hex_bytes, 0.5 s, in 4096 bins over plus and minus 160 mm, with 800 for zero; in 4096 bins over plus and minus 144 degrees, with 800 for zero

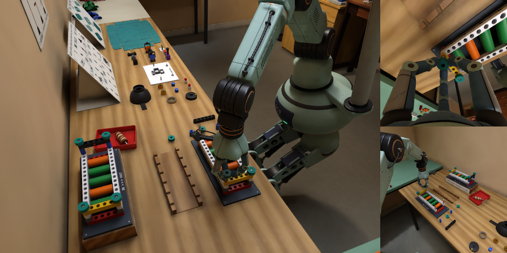R 89 585 505, 0 100 0, 73 0 68, 19, tips 0 -19 146, 15 8 146, -14 8 146. Base. Camera 683, -2 64 77, 100 3 0

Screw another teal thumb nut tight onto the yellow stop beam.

8058138948038017FBF8B8008008008008008007E77ED80A800800800
